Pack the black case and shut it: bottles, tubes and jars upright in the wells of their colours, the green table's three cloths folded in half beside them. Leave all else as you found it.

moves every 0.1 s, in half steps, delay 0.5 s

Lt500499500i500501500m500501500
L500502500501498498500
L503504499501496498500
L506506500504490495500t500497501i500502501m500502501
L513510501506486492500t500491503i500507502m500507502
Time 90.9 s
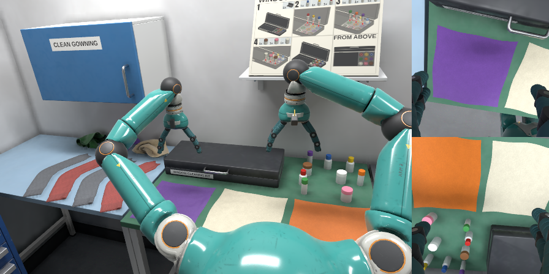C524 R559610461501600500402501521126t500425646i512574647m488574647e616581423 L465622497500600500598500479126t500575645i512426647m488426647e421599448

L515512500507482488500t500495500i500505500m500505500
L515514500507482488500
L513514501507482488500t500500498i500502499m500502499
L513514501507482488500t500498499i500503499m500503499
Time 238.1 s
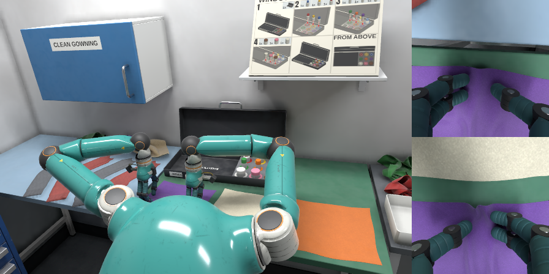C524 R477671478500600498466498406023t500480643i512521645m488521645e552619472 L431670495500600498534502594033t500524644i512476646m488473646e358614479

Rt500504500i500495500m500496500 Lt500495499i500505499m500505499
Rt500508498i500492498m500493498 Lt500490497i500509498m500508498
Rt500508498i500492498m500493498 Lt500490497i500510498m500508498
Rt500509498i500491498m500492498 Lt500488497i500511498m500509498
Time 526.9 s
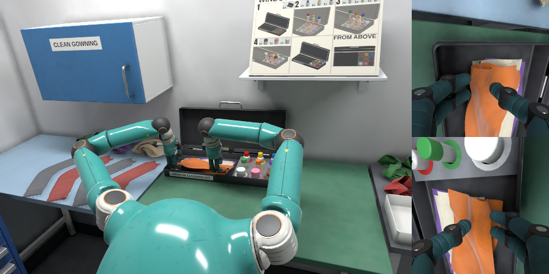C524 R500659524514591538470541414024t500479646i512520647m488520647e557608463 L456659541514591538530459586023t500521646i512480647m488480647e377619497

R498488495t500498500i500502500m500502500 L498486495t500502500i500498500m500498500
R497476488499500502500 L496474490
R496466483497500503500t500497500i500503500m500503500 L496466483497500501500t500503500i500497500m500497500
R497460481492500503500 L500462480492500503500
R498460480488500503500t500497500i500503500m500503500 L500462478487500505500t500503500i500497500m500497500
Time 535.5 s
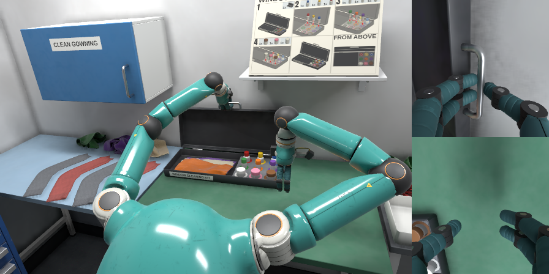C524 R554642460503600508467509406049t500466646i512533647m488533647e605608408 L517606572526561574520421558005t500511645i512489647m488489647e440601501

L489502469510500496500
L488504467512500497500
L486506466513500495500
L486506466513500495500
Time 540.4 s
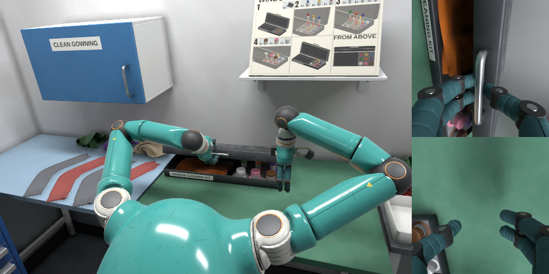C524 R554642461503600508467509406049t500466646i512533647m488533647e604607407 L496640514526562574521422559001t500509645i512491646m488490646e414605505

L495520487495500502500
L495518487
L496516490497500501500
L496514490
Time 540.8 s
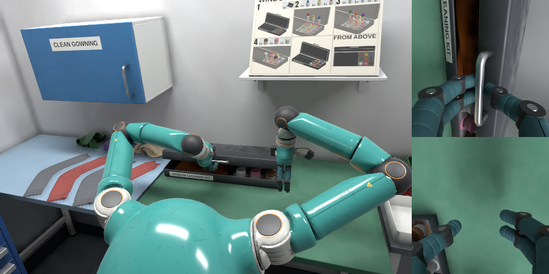C524 R554642460503600508467509406049t500466646i512533647m488533647e604607407 L495646511525567570522426563001t500509645i512492646m488491645e415608506

L498510490497502501500
L497506492i500505497m500506498
hold
L499498493
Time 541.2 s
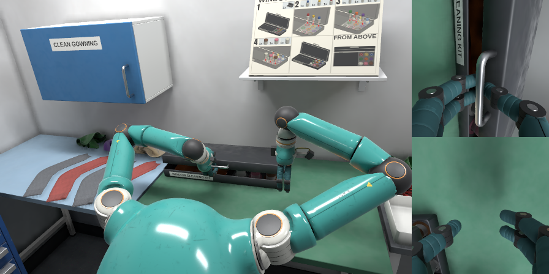C524 R554642461503600508467509406049t500466646i512533647m488533647e604607407 L495651510524569569523427565001t500509645i512492646m488491645e415610507

hold
hold
L500502496497500501500t500489495i500507497m500507497
L499508497t500483491i500512494m500512494
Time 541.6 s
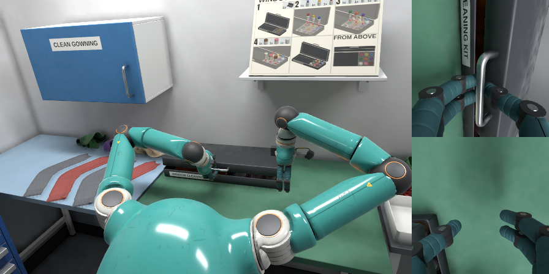C524 R554642461503600508467509406049t500466646i512533647m488533647e604607407 L495653510524569568523428565001t500510645i512492646m488491645e415611507

L499510497497500501500t500482490i500513494m500513494
L499512497t500482491i500513494m500514494
L500512496t500482491
L499510493m500510495
L499508493t500483491
L499510493i500508496m500508496
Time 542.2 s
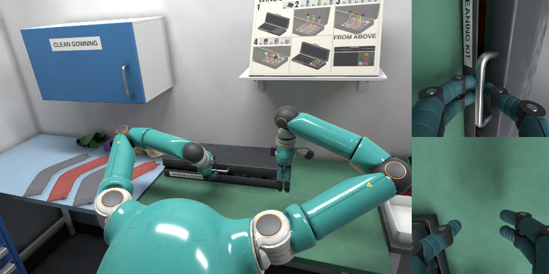C524 R554642460503600508467509406049t500466646i512533647m488533647e604607407 L495654510524570567523429566000t500509645i512493646m488492645e415612508

L499510491t500482491i500507497
L499510491i500509496
Lt500483491m500508496
L499508491t500482491
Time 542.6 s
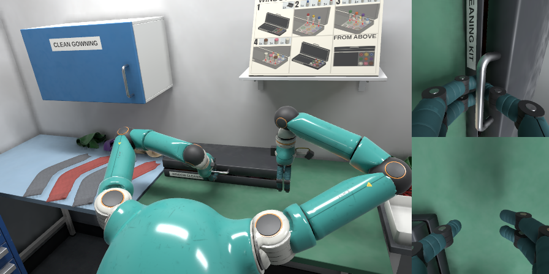C524 R554642461503600508467509406049t500466646i512533647m488533647e604607407 L495657510524570567523429566000t500507644i512498644m488497644e415614508

hold
Li500508496
Lt500486493i500506497m500506498
L500504494t500495498i500502499m500502499
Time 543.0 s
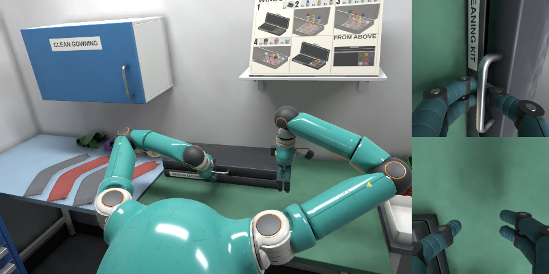C524 R554642460503600508467509406049t500466646i512533647m488533647e604607407 L495658511524570567523429566000t500507644i512500644m488499643e415615508

L500502496t500501500i500499500m500499500
L500500494t500502500i500498500m500497500
L499498493t500499499i500499500m500499500e502490496
L499496493t500498499i500498500m500498500
L499492491t500500498i500496500m500496500
L499490491t500508499i500485502m500487502
L498490488t500503498i500491502m500492502
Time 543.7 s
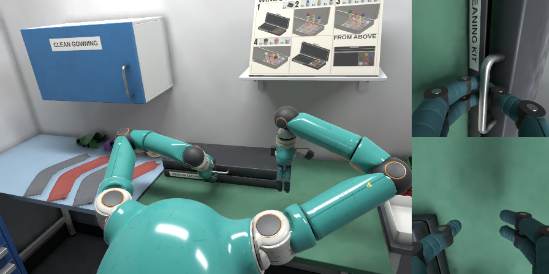C524 R554642460503600508467509406049t500466646i512533647m488533647e604607407 L494658510524571567523429567000t500510645i512499644m488499643e415615508

L497488488t500507499i500487502m500488503
L497486488t500505499m500492502
L495484485t500504499i500493501m500493501
L496482483t500500501
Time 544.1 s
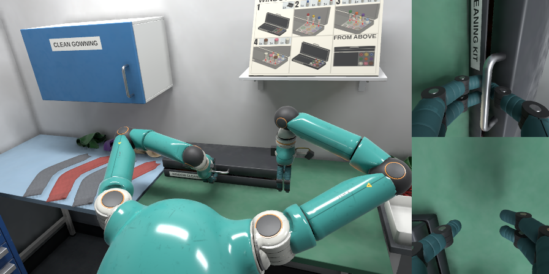C524 R554642460503600508467509406049t500466646i512533647m488533647e604608407 L494657509524571567523429567002t500515646i512496644m488496643e415613508

L498488490t500498501
hold
Lt500498500
hold
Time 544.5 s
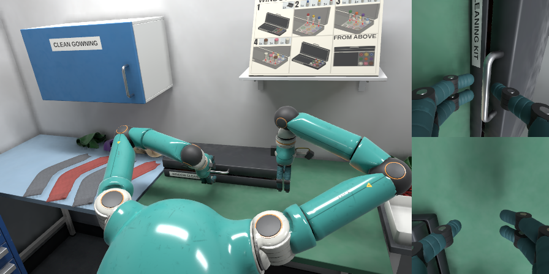C524 R554642460503600508467509406049t500466646i512533647m488533647e604608407 L493655506524571567524429567023t500523645i512483646m488483646e415612507

Lt500501500
L501494503496500500500t500497499i500502499m500502499
L502484505490500502500t500497500i500503500m500502500
L503472508484500506500t500496499i500503500m500502500
L504462510476500510500t500490497i500508498m500507498
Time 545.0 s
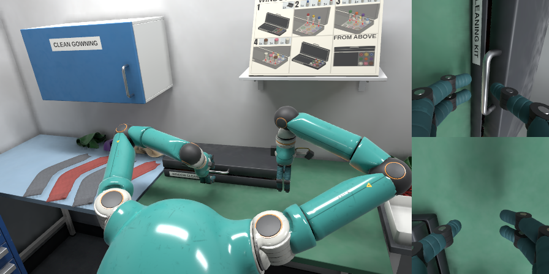C524 R554642460503600508467509406049t500466646i512533647m488533647e604608407 L493653505524571567524429567024t500521645i512481646m488481646e416610507

L508460517474500511500t500497501i500503501m500504501
L510464524472500510500t500496499i500503499m500503499
L512476533472500510500t500502502i500500501m500500501
L513484540472500510500t500499500i500501500m500501500
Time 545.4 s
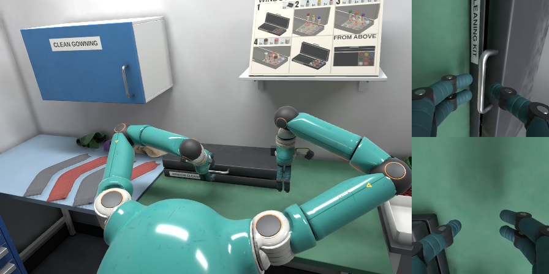C524 R554642460503600508467509406049t500466646i512533647m488533647e604608407 L493650505522576561525435572019t500519645i512483646m488482646e415609506

L514490543471500512500t500493497i500506498m500506498
L516494544472500510500t500497501i500504501m500503501
L516506539472500510500t500498501i500503501m500502501
L512518533475500509500t500500502i500502501m500502501
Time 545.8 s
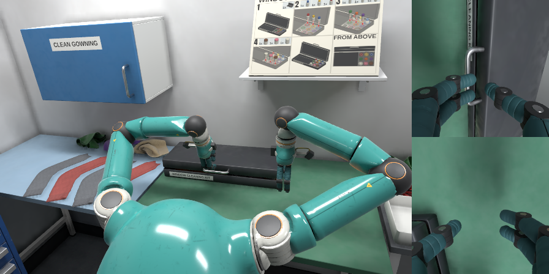C524 R554642460503600508467509406049t500466646i512533647m488533647e604607407 L495642510516589543530454584010t500514644i512487646m488486645e415607506

L508524523482500507500t500497500i500505500m500504500
L503524512489498506500t500496500i500505500m500504500e514506502
L502518505494498504500t500496500m500504500
L501510503497500501500t500499500m500501500
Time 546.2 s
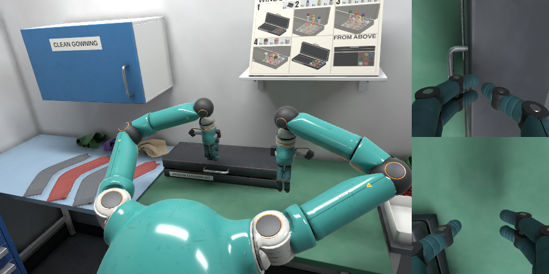C524 R554642460503600508467509406049t500466646i512533647m488533647e604607407 L497641518509597524532474591003t500510644i512490646m488489646e420608506

Lt500492496i500507497m500507497
L499500502t500484491i500514493m500513494
Lt500479487i500518490m500517491
Lt500486493i500512494m500511495
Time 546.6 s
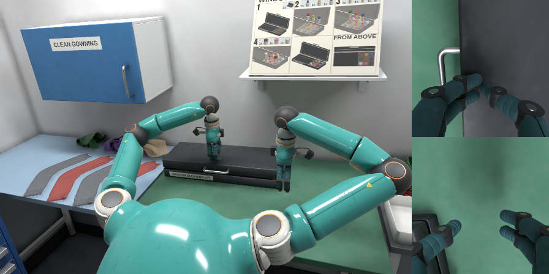C524 R554641460503600508467509406049t500466646i512533647m488533647e604607407 L499646521504599511533489594000t500508645i512495647m488493646e425611507

Lt500493497i500506497m500505498
L500504500t500501500i500501500m500499500
L500508500t500502501i500499501m500498501
L500510500
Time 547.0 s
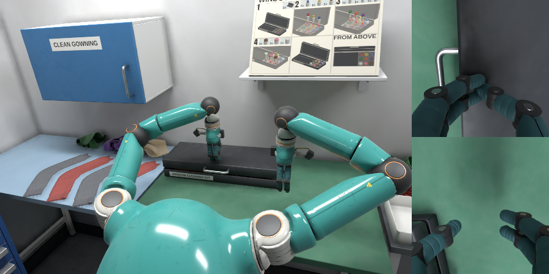C524 R554642460503600508467509406049t500466646i512533647m488533647e604607407 L499647522503599510533489594000t500502643i512499645m488498644e425611507

L500510500t500501500
L502512501i500499500
L502514501
L501516503
L501518503
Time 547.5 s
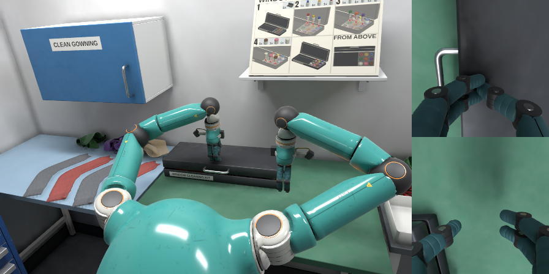C524 R554642460503600508467509406049t500466646i512533647m488533647e604607407 L499648522504599510533489594000t500505644i512498646m488496645e425612507

L501520503
L501522503
Lt500492496i500504498m500505498
Lt500483491i500512494m500511494
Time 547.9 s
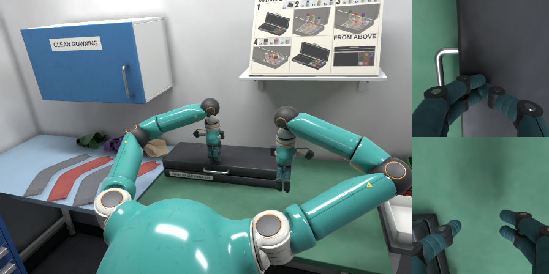C524 R553641460503600508467509406049t500466646i512533647m488533647e604607407 L499648521504599511533489594000t500506644i512498645m488497645e425612508

Lt500480489i500515493m500514493
hold
Rt500499500
L500502500
